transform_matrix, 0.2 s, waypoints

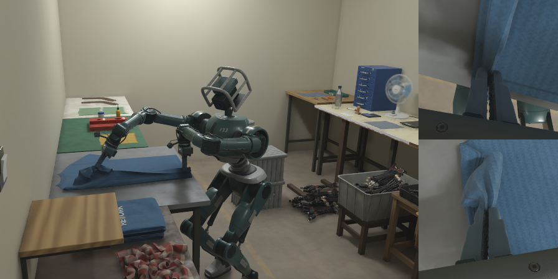R 691 -266 911, 49 -25 -83, -46 -89 0, 4. L 289 -62 856, 6 11 -99, -44 -89 -12, 5. Base. Camera 1592 1495 1639, -66 -69 -29, -73 68 2
right matrix: 0.737 -0.462 0.493 0.691 -0.386 -0.887 -0.254 -0.266 0.555 -0.003 -0.832 0.911; gripper: 0.004
left matrix: 0.897 -0.438 0.059 0.289 -0.441 -0.891 0.109 -0.062 0.005 -0.124 -0.992 0.856; gripper: 0.005
base: 0.000 0.000 0.000

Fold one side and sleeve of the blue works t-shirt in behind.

right matrix: 0.713 -0.523 0.467 0.679 -0.437 -0.853 -0.287 -0.291 0.548 0.000 -0.836 0.906; gripper: 0.001
left matrix: 0.897 -0.437 0.062 0.285 -0.442 -0.888 0.126 -0.072 0.000 -0.140 -0.990 0.854; gripper: 0.007
